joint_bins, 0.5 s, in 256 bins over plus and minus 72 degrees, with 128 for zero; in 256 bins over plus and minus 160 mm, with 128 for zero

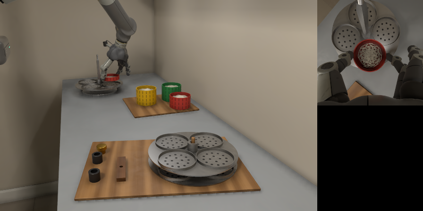R joints 1 64 33 78 -22 59 -27, 608 310 103, -23 36 -90, 84 54 0, 91, tips 0 -59 176, 30 108 169, 0 55 178, -30 109 169. Torso joints 918. Base. Camera 278 -1125 434, 37 87 -33, 92 -39 -1

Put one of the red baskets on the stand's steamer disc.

127 131 127 127 128 124 128 128 128 128 128 128 128 128 128 128 128 128 128 128 128 128 128 128
